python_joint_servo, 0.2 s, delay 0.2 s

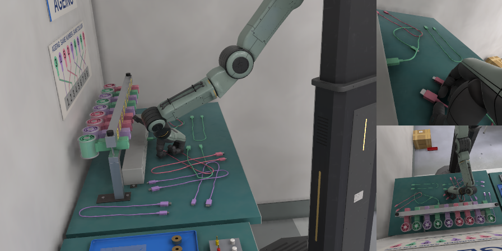R joints -70 33 35 -33 -93 158, 387 422 -3, 30 7 -95, 24 -97 0, 3, tips 22 41 128, 24 73 130, 7 52 89, -13 48 80. Torso joints 779. Base. Camera -916 1089 713, 80 -47 -38, -53 -84 -7
arm.servo_j([-1.218, 0.575, 0.608, -0.571, -1.616, 2.750])
arm.gripper.move(0.003)
arm.move_thumb(0.022, 0.041, 0.128)
arm.move_index(0.024, 0.073, 0.130)
arm.move_middle(0.007, 0.052, 0.089)
arm.move_ring(-0.013, 0.048, 0.080)
torso.move(0.779)
base.move(0.000, 0.000, 0.000)

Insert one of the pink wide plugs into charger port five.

arm.servo_j([-1.217, 0.577, 0.600, -0.571, -1.612, 2.751])
arm.gripper.move(0.000)
arm.move_thumb(0.023, 0.045, 0.128)
arm.move_index(0.025, 0.065, 0.131)
arm.move_middle(0.007, 0.053, 0.090)
arm.move_ring(-0.013, 0.049, 0.079)
